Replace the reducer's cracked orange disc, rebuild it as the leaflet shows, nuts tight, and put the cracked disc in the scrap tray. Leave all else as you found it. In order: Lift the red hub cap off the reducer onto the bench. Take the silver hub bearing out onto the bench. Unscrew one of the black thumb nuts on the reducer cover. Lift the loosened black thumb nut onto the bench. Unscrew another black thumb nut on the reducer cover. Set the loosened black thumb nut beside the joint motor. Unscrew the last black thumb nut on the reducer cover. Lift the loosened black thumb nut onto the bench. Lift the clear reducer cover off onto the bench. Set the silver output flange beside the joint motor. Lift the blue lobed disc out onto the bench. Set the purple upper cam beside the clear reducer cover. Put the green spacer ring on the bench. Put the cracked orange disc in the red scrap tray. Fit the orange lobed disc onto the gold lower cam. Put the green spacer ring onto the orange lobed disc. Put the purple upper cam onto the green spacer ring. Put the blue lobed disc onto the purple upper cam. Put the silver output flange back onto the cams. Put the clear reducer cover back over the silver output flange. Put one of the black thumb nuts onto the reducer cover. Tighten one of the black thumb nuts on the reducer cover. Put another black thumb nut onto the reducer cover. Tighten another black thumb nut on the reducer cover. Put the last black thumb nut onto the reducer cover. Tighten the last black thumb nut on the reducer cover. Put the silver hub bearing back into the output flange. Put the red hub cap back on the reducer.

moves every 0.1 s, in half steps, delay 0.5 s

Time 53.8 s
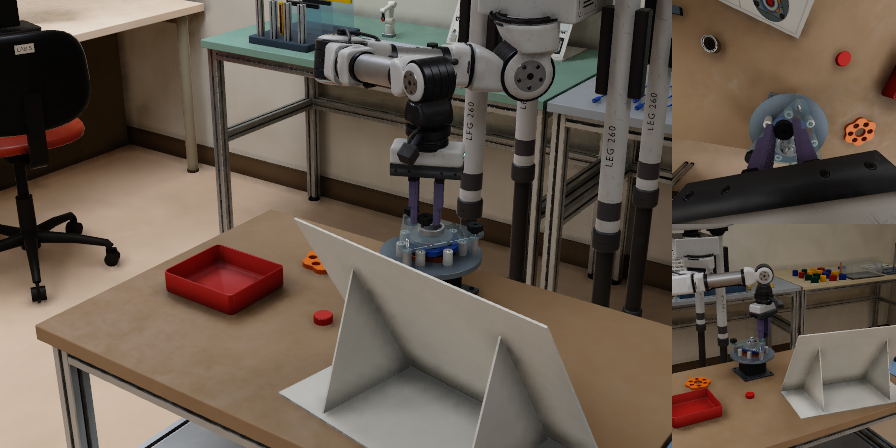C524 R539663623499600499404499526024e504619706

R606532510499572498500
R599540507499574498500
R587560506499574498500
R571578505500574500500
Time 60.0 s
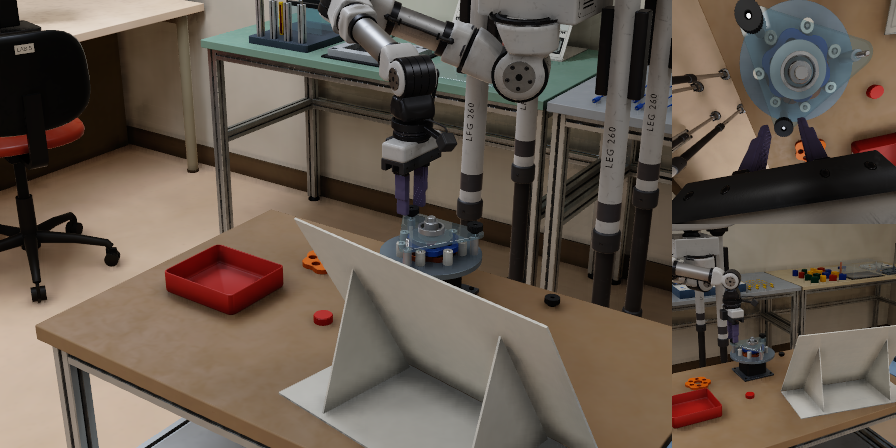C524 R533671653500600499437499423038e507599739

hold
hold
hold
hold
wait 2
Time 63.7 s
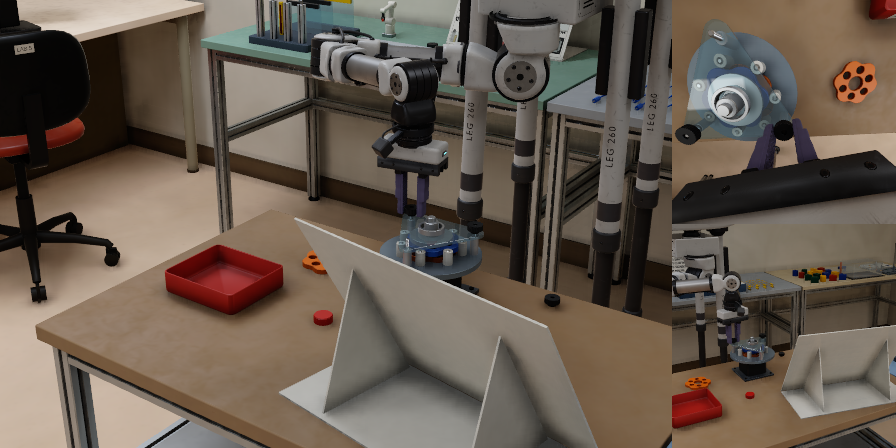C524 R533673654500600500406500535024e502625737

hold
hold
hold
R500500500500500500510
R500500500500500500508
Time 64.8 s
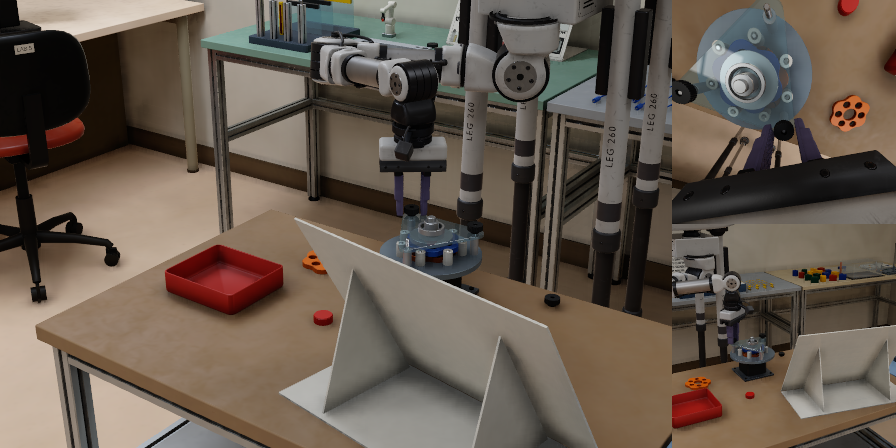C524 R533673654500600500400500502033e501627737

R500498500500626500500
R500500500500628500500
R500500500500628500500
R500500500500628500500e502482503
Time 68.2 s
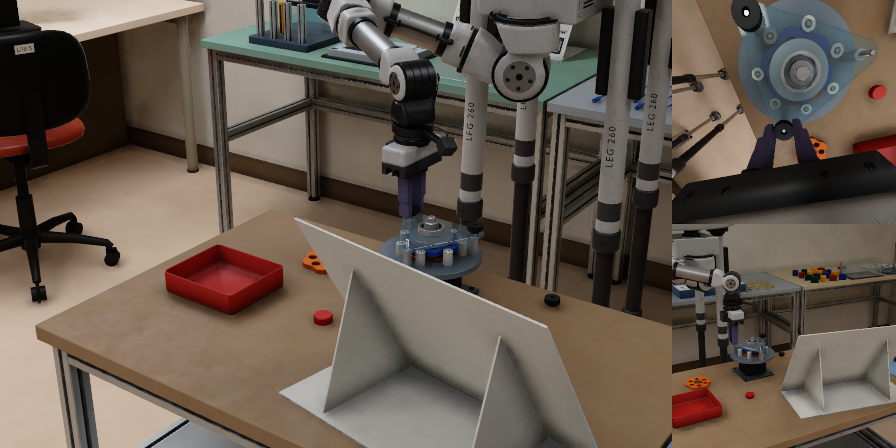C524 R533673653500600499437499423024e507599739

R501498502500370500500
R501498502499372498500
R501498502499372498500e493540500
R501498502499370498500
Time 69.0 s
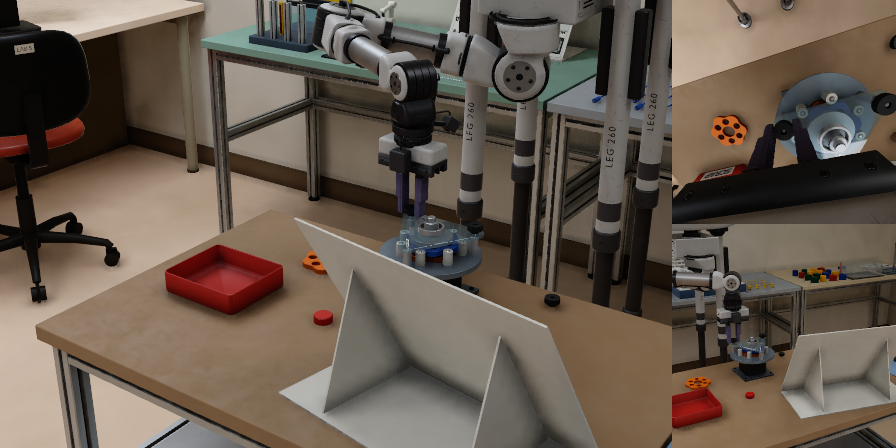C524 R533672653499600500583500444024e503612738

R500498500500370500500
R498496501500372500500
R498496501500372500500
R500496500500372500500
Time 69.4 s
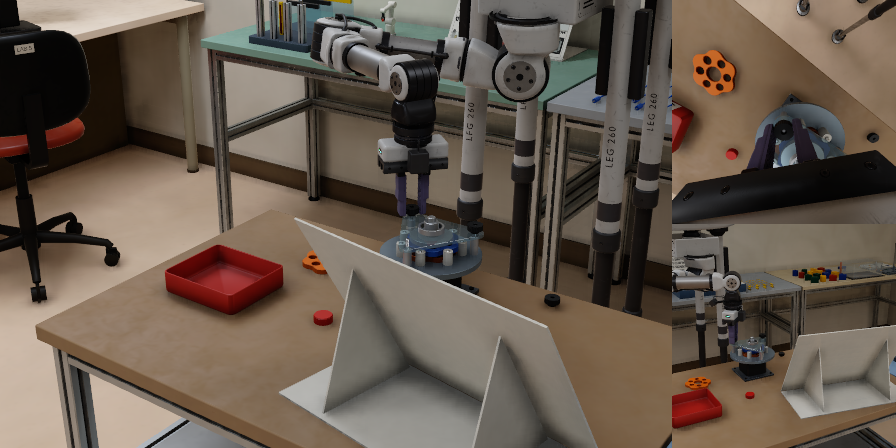C524 R533672653499600500595501530024e502619738

R500496500500372500500
R500496500500372500500e501498497
R500496500500372500500e501484502
R500496500500372500500
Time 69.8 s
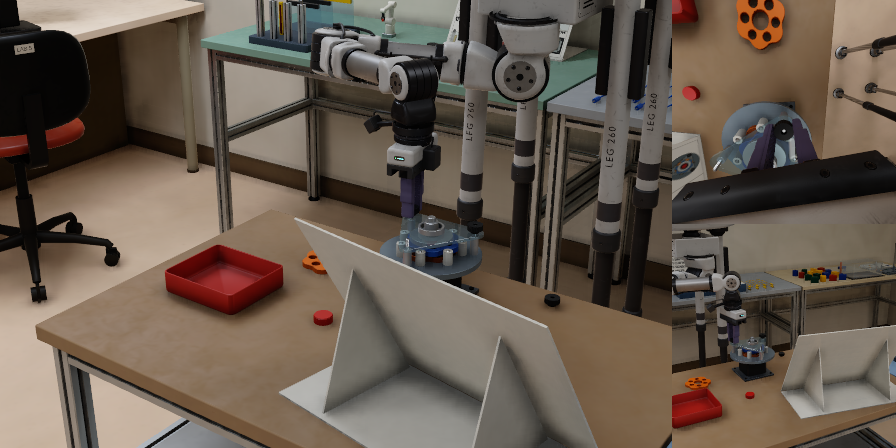C524 R533672653500600499536501593024e502623737

R500496500500372500500
R500496500500380500500
R500496500500422500500
hold
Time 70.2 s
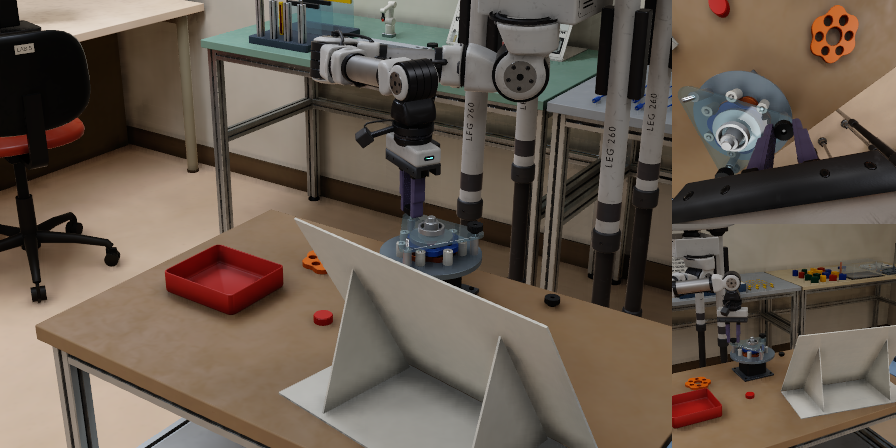C524 R533672654500600499449500586024e502626737

hold
R500496500500500500500
hold
R500500500
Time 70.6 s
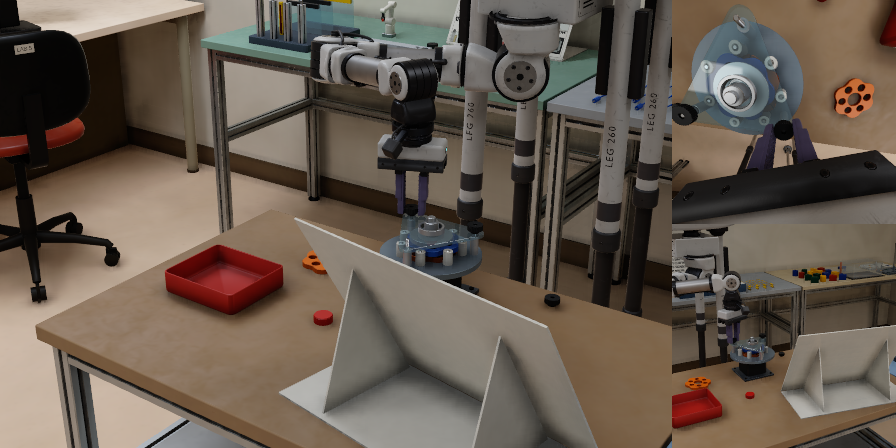C524 R533672654500600500401500515024e501627737

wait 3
R500500500500500500510
R500500500500500500508
hold
hold
R500500500500504500500
R500498500500540500500
R500496500500588500500
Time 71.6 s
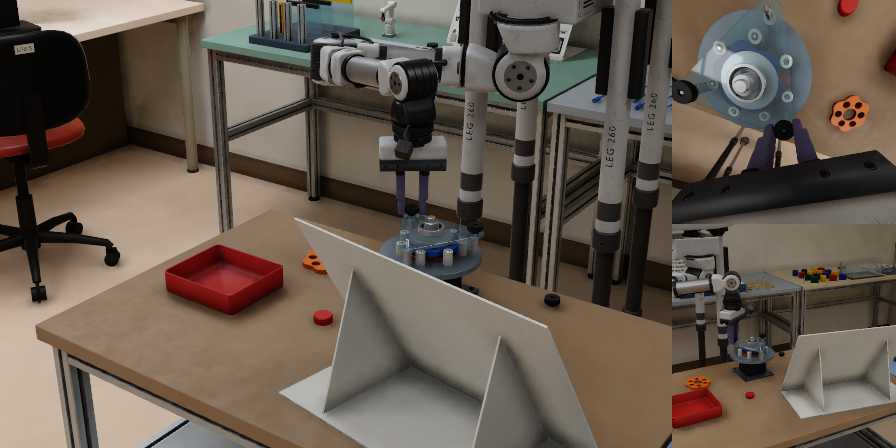C524 R533672654500600500400500502024e501627737

R500498500500618500500
R500500500500626500500
R500500500500628500500
R500500500500628500500
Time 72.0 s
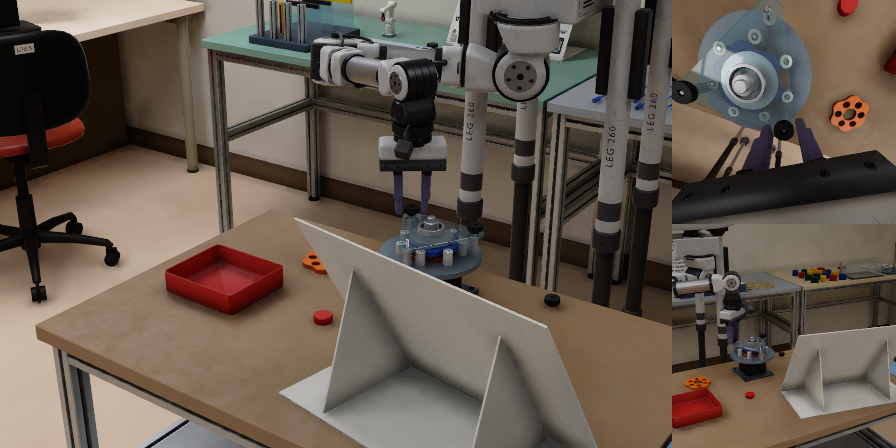C524 R533672654500600500400500503032e501627737

R500500500500628500500
R500500500500628500500e502482503
R500500500500628500500
R500500500500626500500
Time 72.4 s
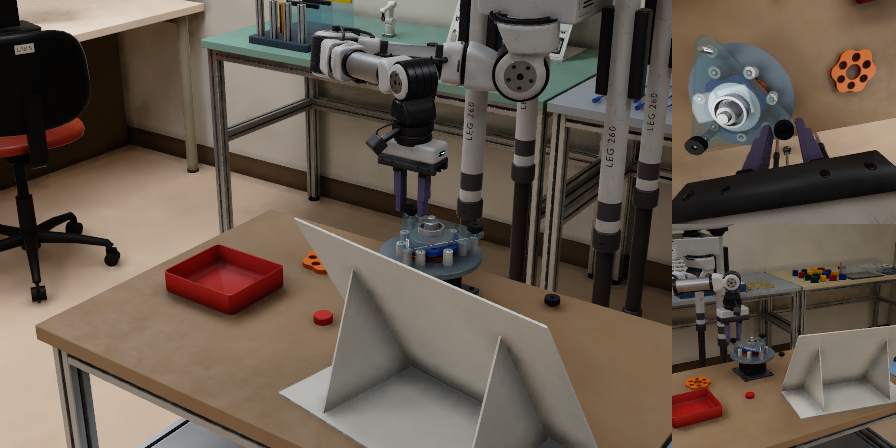C524 R533672653500600500426500568032e502623737

R500500500500626500500
R500500500500628500500
R498500501500628500500
R500500500500628500500e505474504
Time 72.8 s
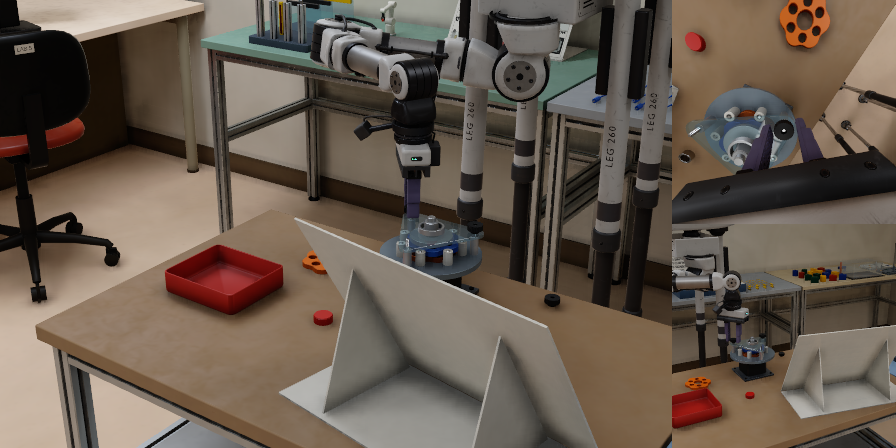C524 R533672653499600500507500600032e502618738

R501500502500628500500
R500502500500628500500
R500500500500628500500
R500500500500628500500
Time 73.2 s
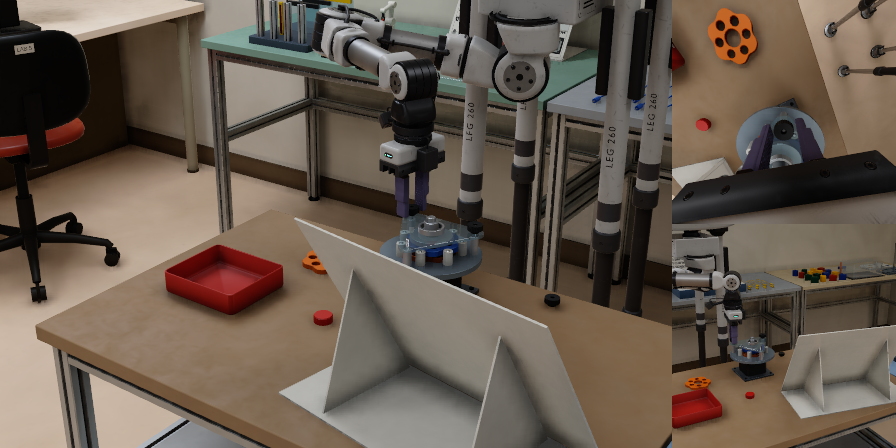C524 R533672654500600500582500557032e503613738

R501500502500626500500e512466499
R500500500500626500500e503492501
R500500500500628500500e498504501
R500500500500628500500e502496499
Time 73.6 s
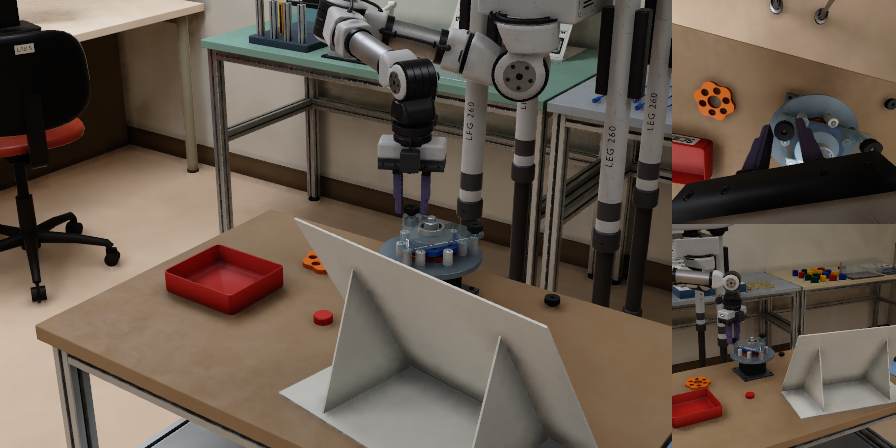C524 R533672654500600500596500471032e505607739

R500500500500628500500e499506498
R500500500500624500468e500502500
R500502500502588499500
hold
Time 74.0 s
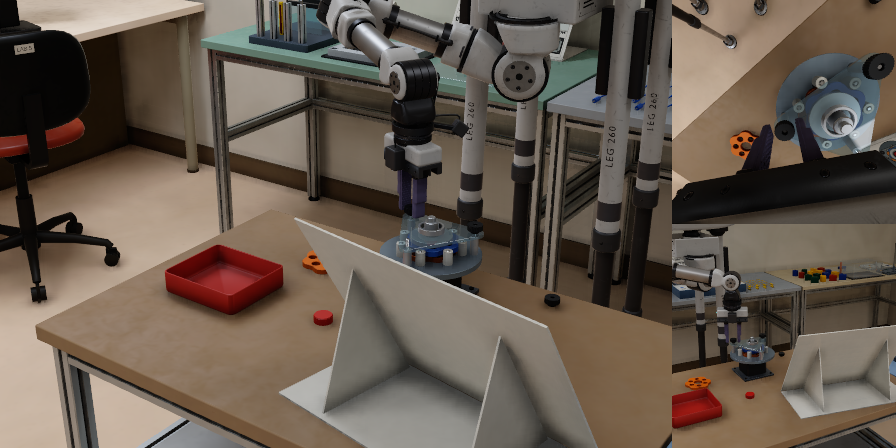C524 R533672654500600499537500407032e506601739

R500500500500508500500
hold
hold
hold
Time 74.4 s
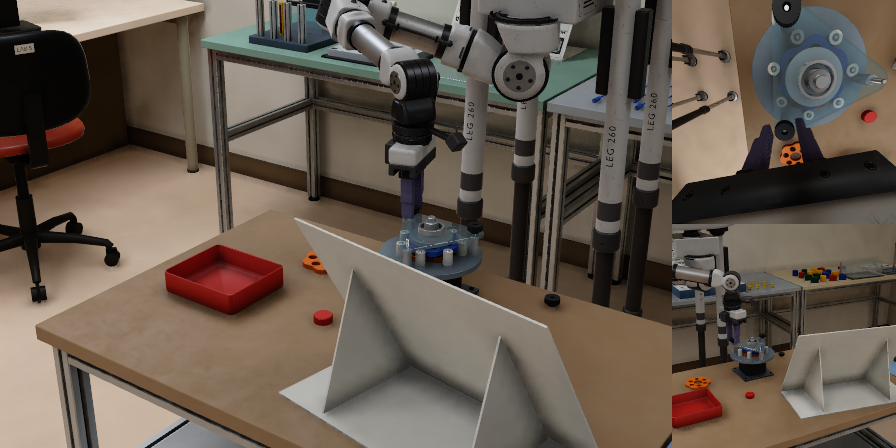C524 R533672654500600499451499413032e506602739

hold
R500500500500450500500
R500498500500400500500
R500498500500374500500
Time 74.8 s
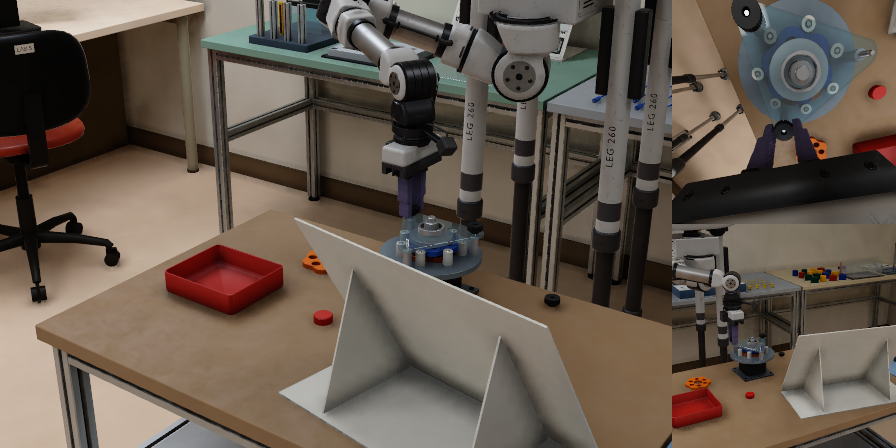C524 R533672653500600499437499423024e507601739

R501498502500372500500
R501498502500372500500e490538500
R501498502500372500500
R501498502499372498500
R501498502499372498500
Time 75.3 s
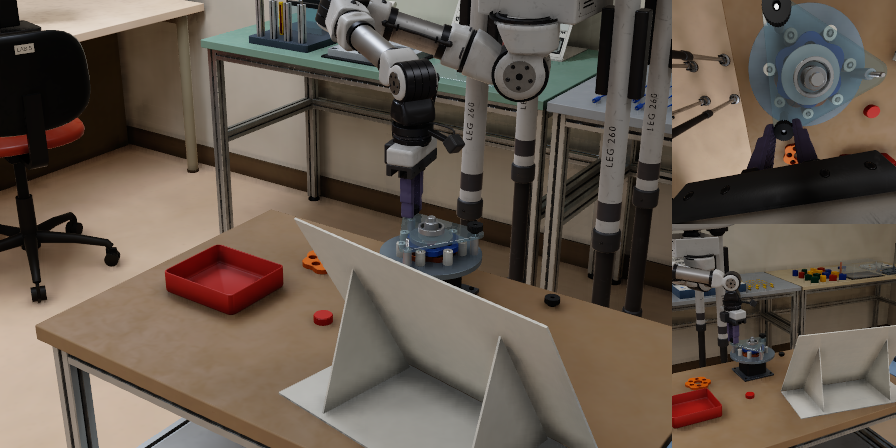C524 R533672653500600500465500406024e506603739

R501498502499372498500
R501496502499372498500
R501496502499372498500
R501496502499372498500
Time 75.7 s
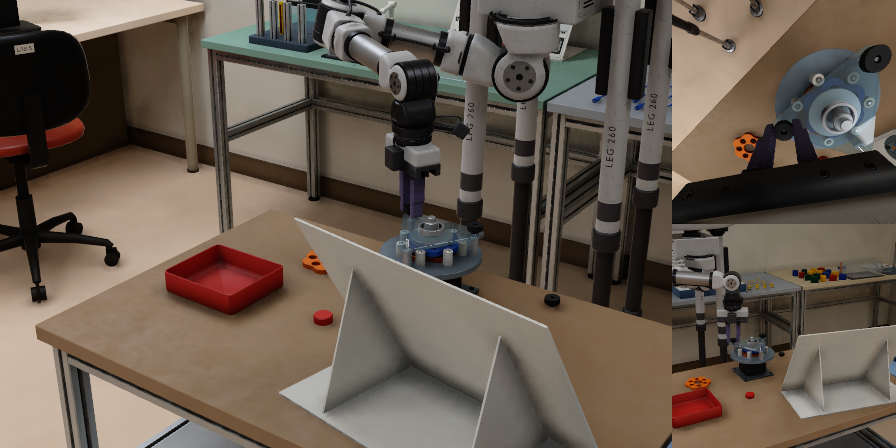C524 R533672653499600500551500414024e504610738

R501496502499372498500
R498496501499372498500
R498496501500374500500
R498496501500374500500e498526497
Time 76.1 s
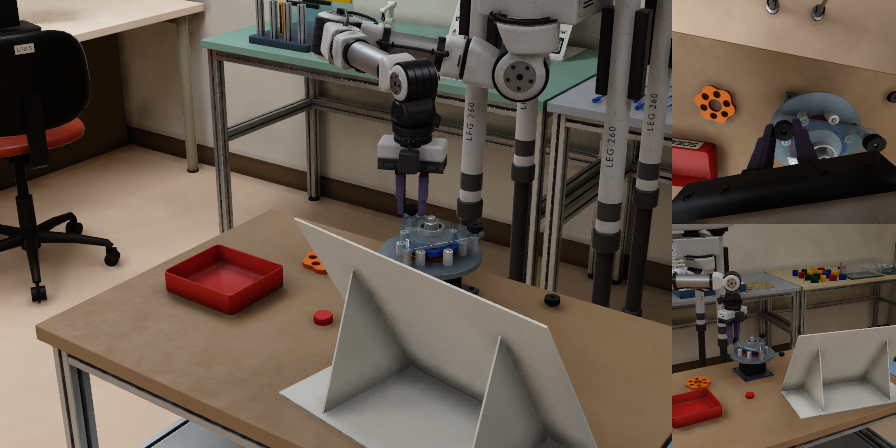C524 R533672653499600500599501487024e503616738

R498496501500372500500
R498496501500372500500
R498496501500372500500
R498494501500372500500e502486499
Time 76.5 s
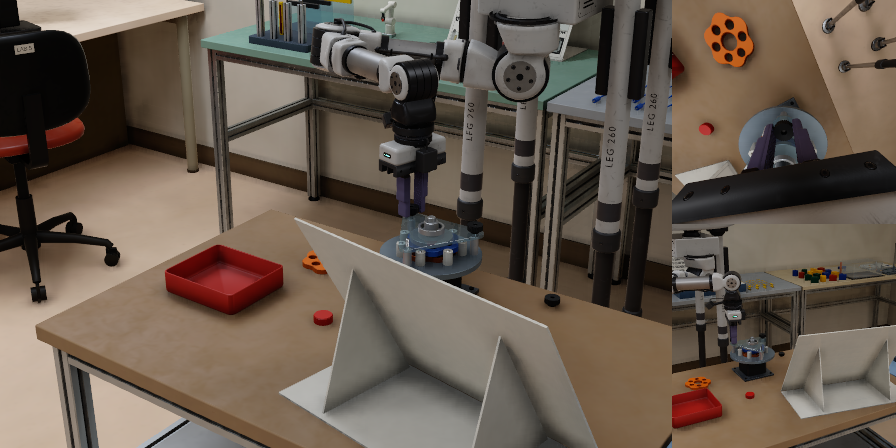C524 R533672653500600499572501569024e502621738

R498494501500372500500e501480502
R500494500500374500500
R500494500500374500500
R500494500500380500500
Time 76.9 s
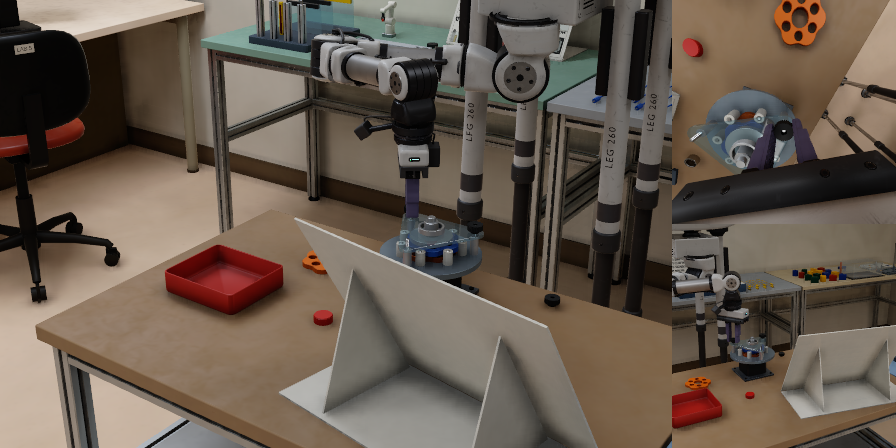C524 R533672654500600499491501600024e502626737

R500494500500420500500
hold
hold
hold
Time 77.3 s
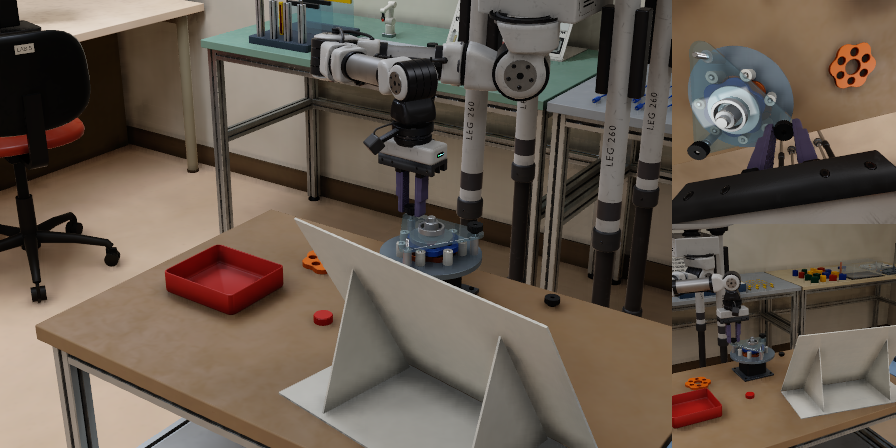C524 R533672654500600500417500556024e502625737

R500500500
hold
hold
hold
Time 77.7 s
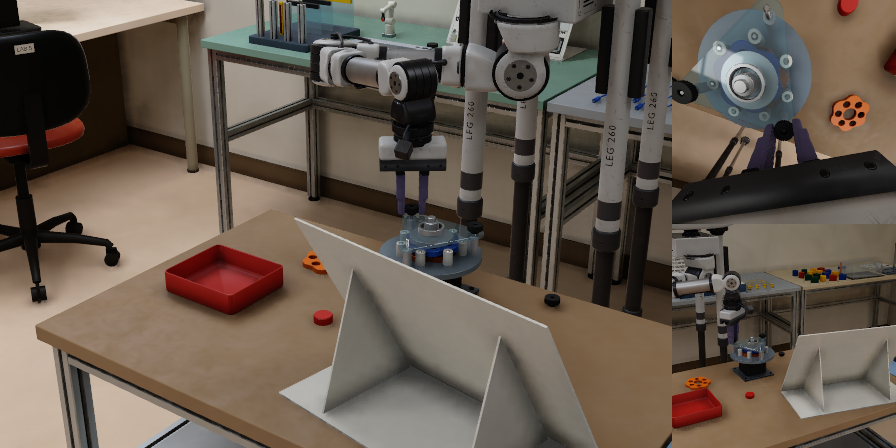C524 R533672654500600500400500502024e501628737

R500500500500500500510
R500500500500500500508
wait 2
R500498500500518500500
R500496500500564500500
R500496500500606500500
R500498500500624500500
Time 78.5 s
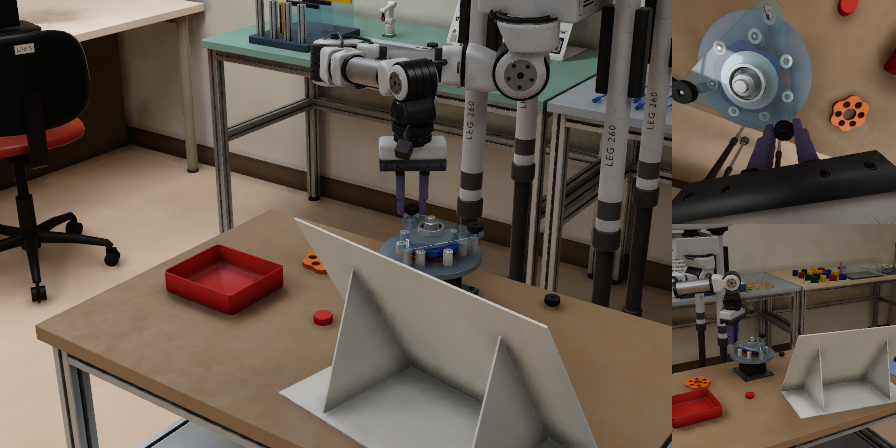C524 R533672654500600500400500502032e501628737

R500500500500628500500
R500500500500628500500
R500500500500628500500e502482503
R500500500500628500500
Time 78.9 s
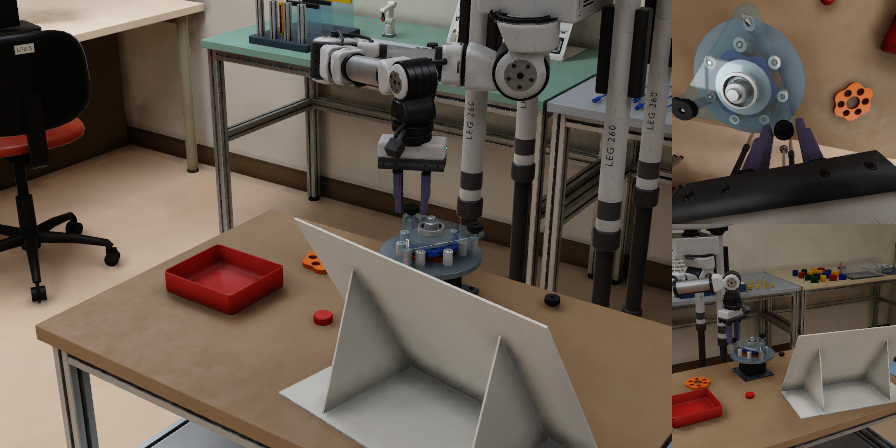C524 R533672653500600500405500530032e501627737

R500500500500628500500
R498500501500626500500
R500500500500626500500e502480503
R500500500500628500500
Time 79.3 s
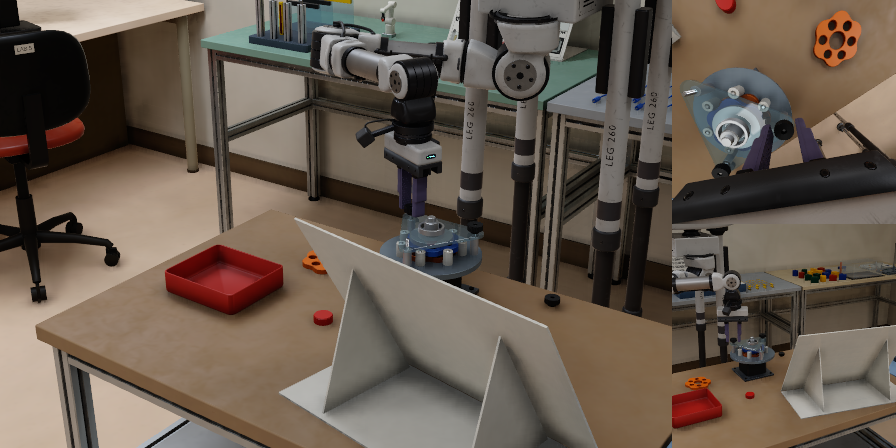C524 R533672653500600500463500593032e502622737

R500500500500628500500
R501500502500628500500
R501500502500628500500
R500500500500628500500
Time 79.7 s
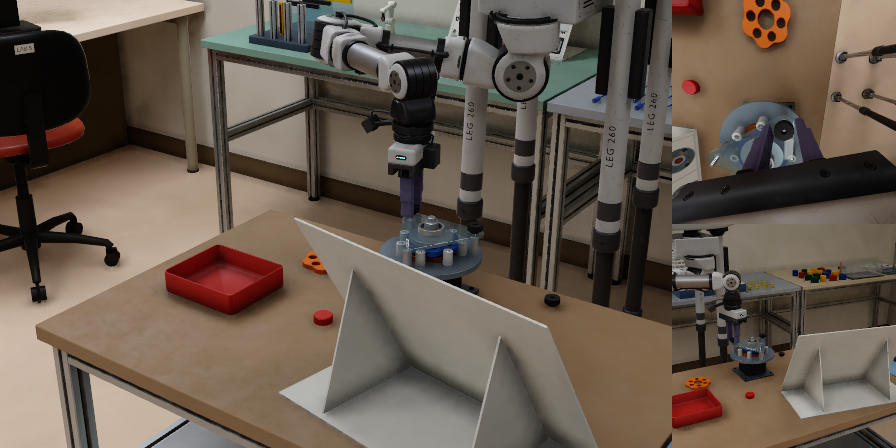C524 R533672654500600500550501587032e502617738

R500502500500628500500e507472500
R500500500500628500500
R500500500500626500500
R500500500500626500500
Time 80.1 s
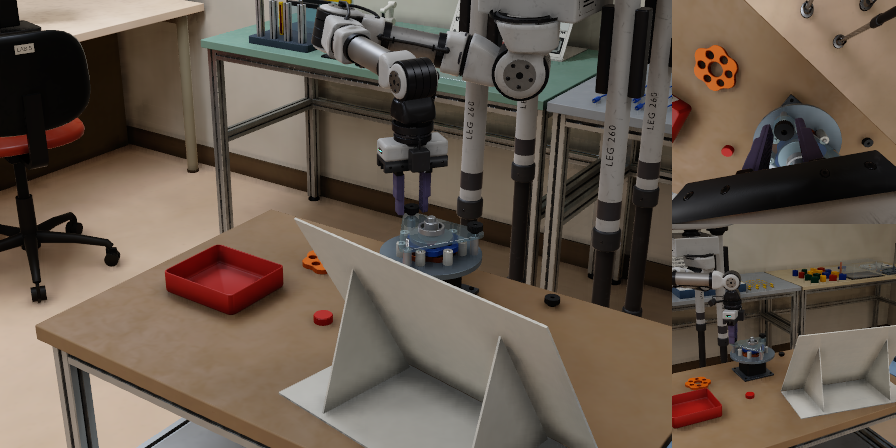C524 R533672654500600500599500515032e503612739

R500500500500628500500e509472499
R500500500500628500500e500500500
R500500500500628500500e498504501
R500502500500628500500
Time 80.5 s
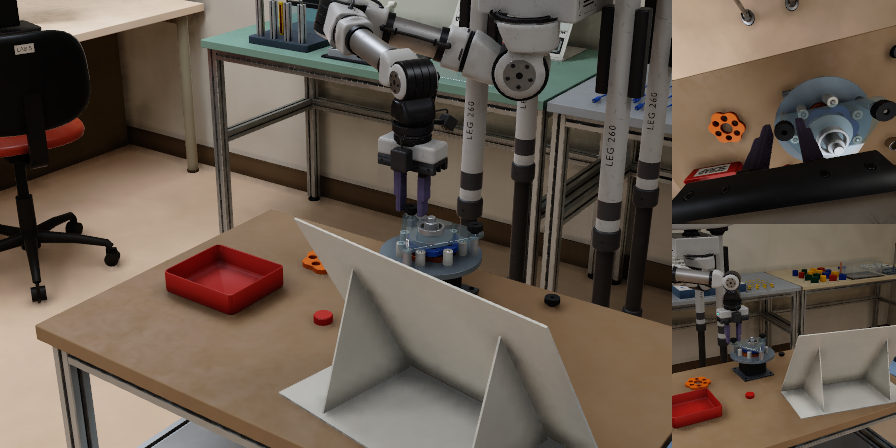C524 R533672654500600499573500432032e505606739

R500500500502608499468
R500500500502562499500
R500500500500522500500
hold
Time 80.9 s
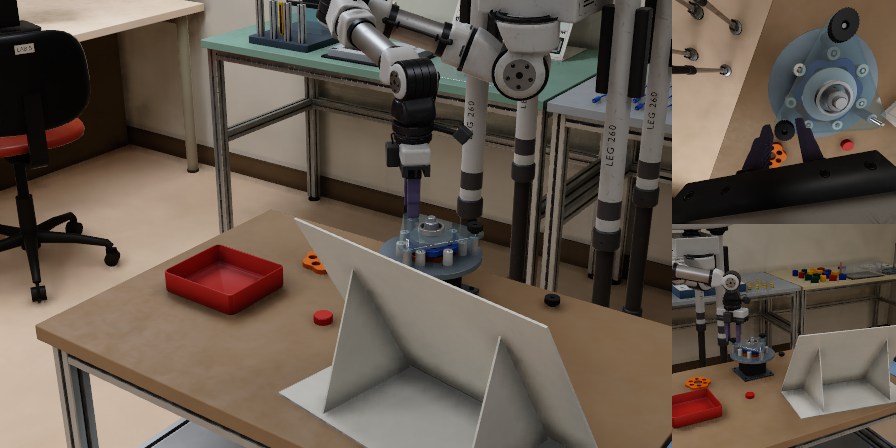C524 R533672654500600499493499400032e506601739

hold
hold
hold
hold
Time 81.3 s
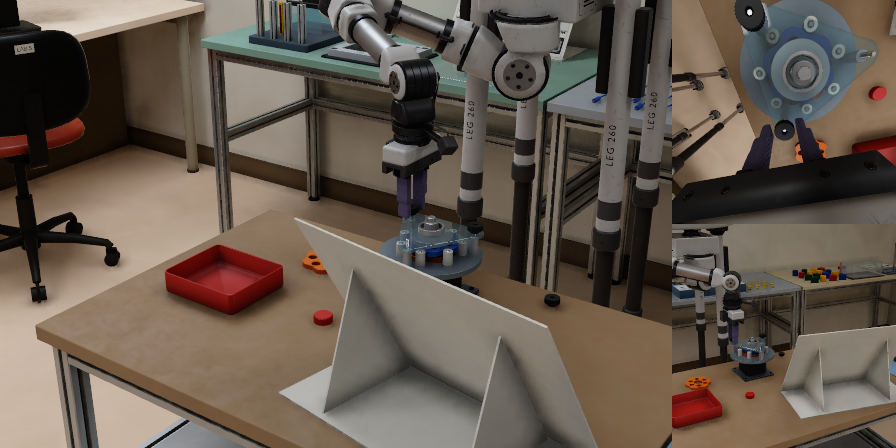C524 R533672654500600500437500422032e507597738

R500498500500450500500
R500498500500400500500
R500498500500374500500
R501498502500372500500e487542502
R501498502500372500500
R501498502500372500500
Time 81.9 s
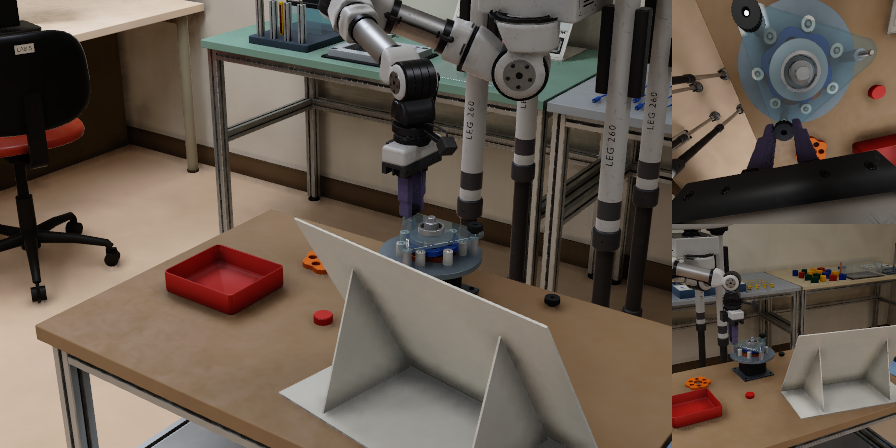C524 R533672653500600499436499423024e508597738

R501498502500372500500
R501496502500372500500
R501496502500372500500
R501496502500372500500
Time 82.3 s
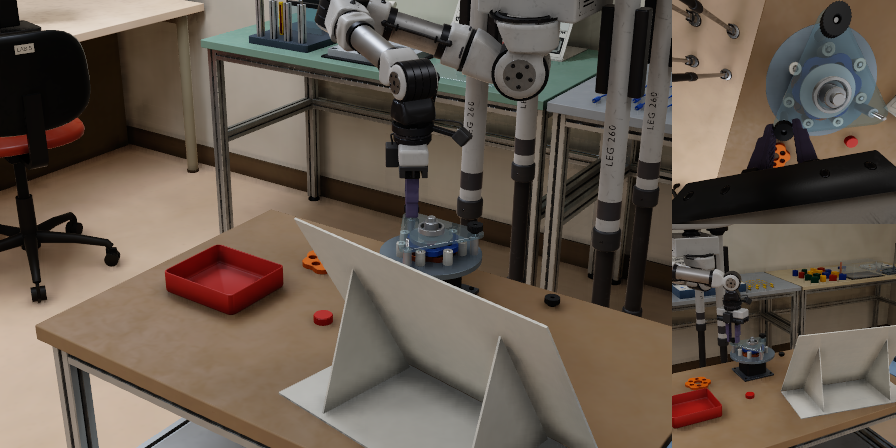C524 R533672653500600499509499400024e505604739

R501496502500372500500
R499496503500372500500
R499496503500372500500e496530498
R498496501500372500500
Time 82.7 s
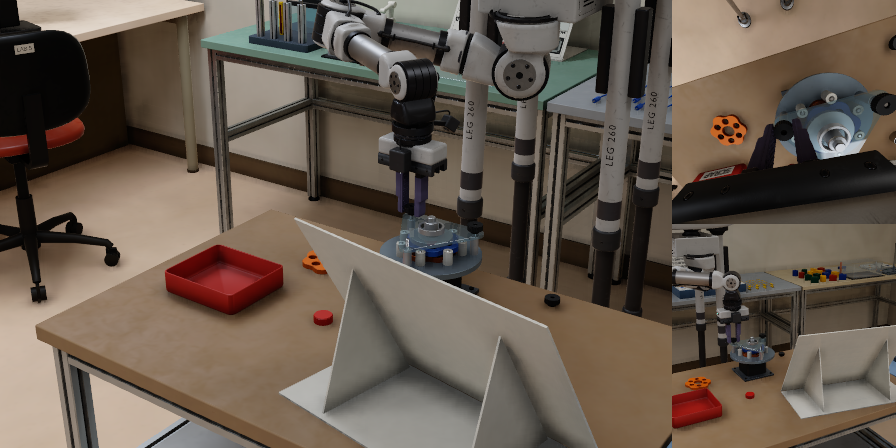C524 R533672653500600499583500445024e504611739

R498496501500372500500
R498496501500372500500
R498494501500374500500
R498494501499374498500
